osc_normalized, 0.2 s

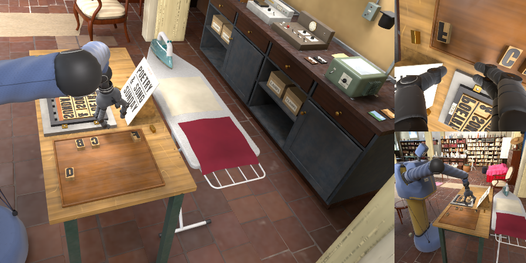R 753 -37 947, 21 7 -98, -94 -28 -22, 60, tips 0 -42 176, 15 40 178, -15 41 178. Base. Camera 506 -1172 1917, 40 65 -64, 91 -38 18

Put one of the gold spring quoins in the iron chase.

[0.266, -0.208, 0.001, -0.015, 0.018, 0.377, 0.21, 0.000, 0.000, 0.000, 0.000, 0.000, 0.000, 0.000, 0.000, 0.000, 0.000, 0.000, 0.000]
